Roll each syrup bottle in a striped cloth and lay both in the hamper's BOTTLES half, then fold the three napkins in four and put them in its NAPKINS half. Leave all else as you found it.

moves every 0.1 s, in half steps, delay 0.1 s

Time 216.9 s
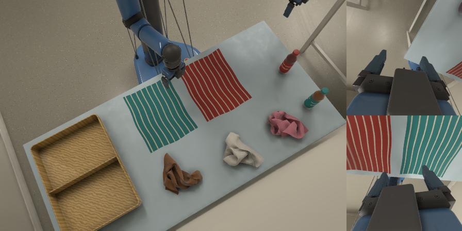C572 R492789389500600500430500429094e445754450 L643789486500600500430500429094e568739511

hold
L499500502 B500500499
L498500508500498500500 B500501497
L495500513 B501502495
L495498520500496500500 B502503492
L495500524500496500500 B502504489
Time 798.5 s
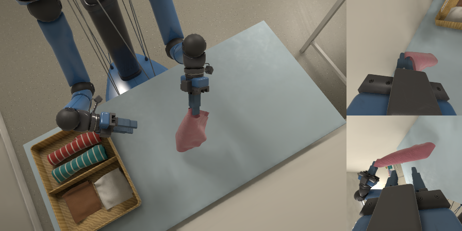C572 R457738315588547500454587484040e391768368 L513723324504561421438563546001e496755410

R487538495484500501500 L506498501509496469500
R488536496485500499500 L508498502509494469500
R489536499485498499500 L505498503507494468500
R489538499484500501500 L505498503507496468500
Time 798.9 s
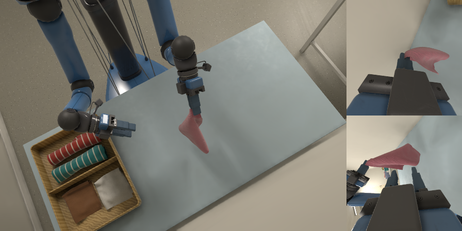C572 R454746314588546494454585473040e388773374 L515723324522563426453574549001e490754407

R492538498484500501500 L506498501508496466500
R493536501484500501500 L505498503510496467500
R496536503482500500500 L504500502513498471500
R500536504481500502497 L504500502516498472500
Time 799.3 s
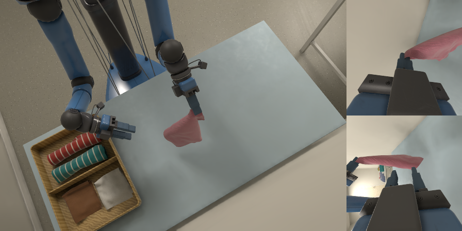C572 R452756314588545488454580461040e385778383 L516723324541561432473579555001e483755406

R504536506479500501500 L501500503517498471500
R505536507478500500500 L499500502519500471500
R506536510478500500500 L497500501519500471500
R508534511478500500497 L497498501519500471500
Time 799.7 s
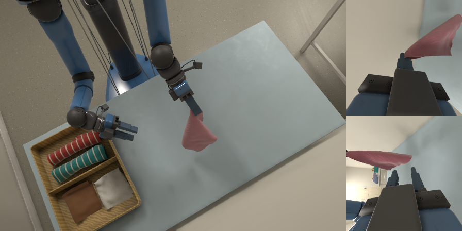C572 R453763316588544482454573450037e384781390 L516723324553560440488575564001e479754405

R508536511478500500500 L500498500520500470500
R510536512478498500500 L498498499519500471500
R512536513478498500500 L496500500519500471500
R512534511478500500497 L496500500519500471500
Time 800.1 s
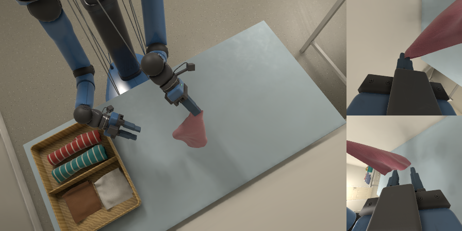C572 R456772318588539475454562436034e382784401 L515723324567554449505565576001e473753404

R512532511478500500500 L497500501519498471500
R514532512476500499500 L496498498518500473500
R514530512476500499500 L496498498518500473500
R515530510475500501497 L496498500518498473500
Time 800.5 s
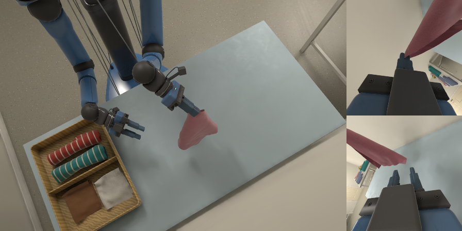C572 R459779321589534468455550426031e380786410 L515723324578546457517550585001e469754404

R521528511475500501500 L497500501514492476500
R529524513473500500500 L497500501511486479500
R538524514469500500500 L497500501510482480500
R544524515469500500496 L497502501510482480500
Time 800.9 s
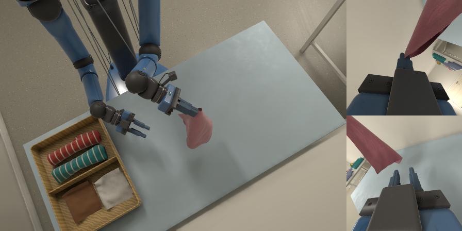C572 R465785323589526462454533417028e378787416 L514723324588535469516539591001e465753404

R547524517469500500500 L496502503509482478500
R547522517469500500500 L495502502509482478500
R544518515470498501500 L496500500507484481500
R539516515473498500496 L497500501508484484500
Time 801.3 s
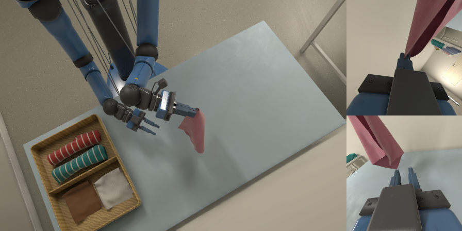C572 R476790327589517457455512412024e378787417 L513723324596522483510530595001e463751402

R532512512476500499500 L499500502507486486500
R522510509480500499500 L497500501506490487500
R511504505 L497500501504494493500
R504500502497500501500 L499500502
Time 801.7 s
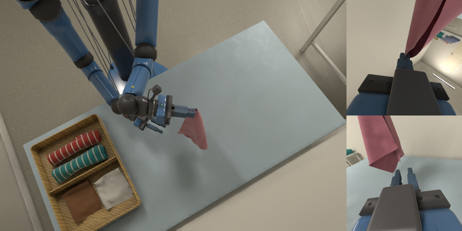C572 R481792329589510455455500411020e379787417 L513724324599514492504525597001e462749401

R500498500
hold
hold
hold
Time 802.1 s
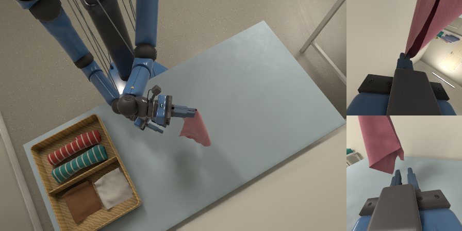C572 R481792329589510455455500411020e379787417 L513724325599514492504525597001e462749401

hold
hold
hold
hold
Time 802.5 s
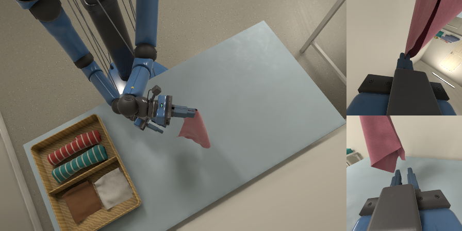C572 R481792329589510455455500411020e379787417 L513724325599514492504525597001e462749401

hold
hold
hold
hold
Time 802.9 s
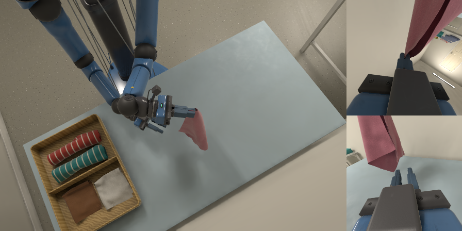C572 R481792329589510455455500411020e379787417 L513724325599514492504525597001e462749401

hold
hold
hold
hold
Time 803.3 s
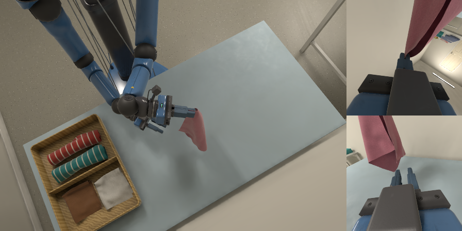C572 R481792329589510455455500411020e379787417 L513724325599514492504525597001e462749401

hold
hold
hold
hold
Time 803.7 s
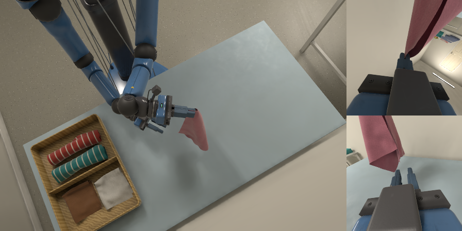C572 R481792329589510455455500411020e379787417 L513724325599514492504525597001e462749401

hold
hold
hold
hold
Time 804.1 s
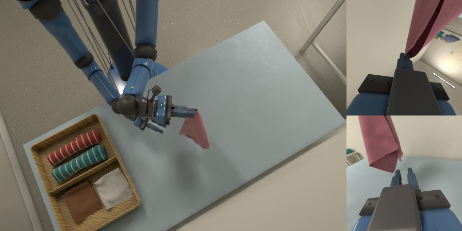C572 R481792329589510455455500411020e379787417 L513724325599514492504526597001e462749401

hold
hold
hold
R503498499504492500500
R506498496508486502500
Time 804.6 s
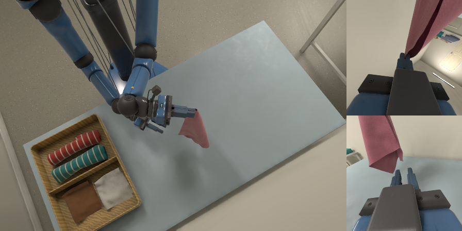C572 R481792329589511456456500410020e379787417 L513724325599514492504526597001e462749401

R511496492513482502500
R513496491514478503500
R514494489514474503500
R515494488516474504500
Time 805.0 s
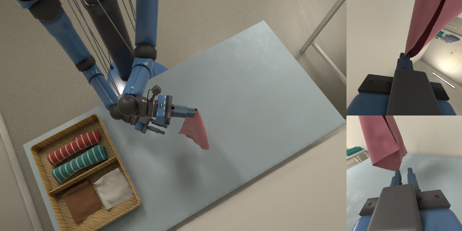C572 R483791327594515471470508405020e384785409 L513724325599514492504526597001e462749401

R515494488516474504500
R515492488516474504500
R515492488516474504500
R515494488514476503500
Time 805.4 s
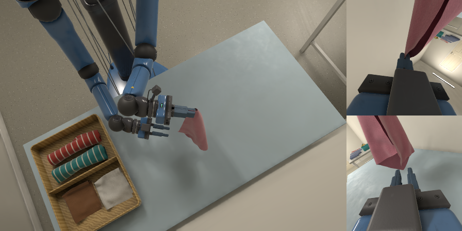C572 R487790324598520493489520403020e390782396 L513724325599514492504526597001e462749401

R513494488513480502500
R512496490510484503500
R516498495505490503500
R519502498
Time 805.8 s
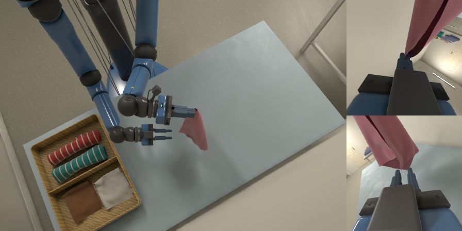C572 R489789322597521507501528404020e394778388 L513724324599514492504525597001e462749401

R524504501
R528506503
R529506505
R527506505
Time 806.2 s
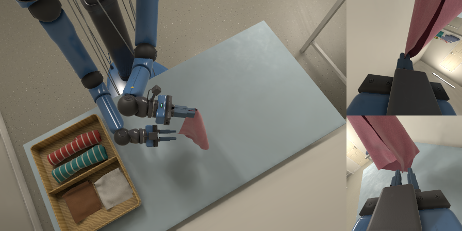C572 R495790322597522509503528404020e397777385 L513724325599514492504525597001e462749401

R522504505
R514504503
R508500502
hold
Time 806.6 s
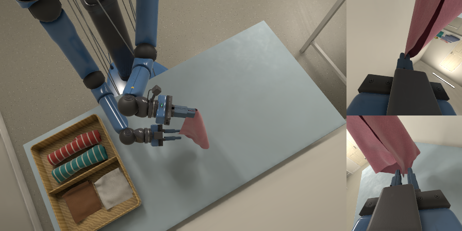C572 R500791322597522509502528404020e399775384 L513724324599514492504525597001e462749401

hold
hold
hold
R500500500500500500493
hold
